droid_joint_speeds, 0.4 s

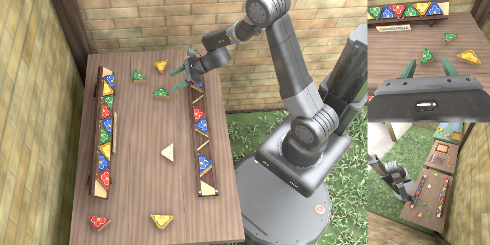R joints 94 48 89 88 42 55, 164 -566 78, 63 -53 -56, -64 -76 0, 68. Torso joints 420. Base. Camera 845 130 1264, -39 -37 -84, -68 73 0

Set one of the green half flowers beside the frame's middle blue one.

[-0.23, 0.06, 0.05, 0.84, -0.51, -0.30, 0.39, 0.000, 0.000, 0.000, 0.000]
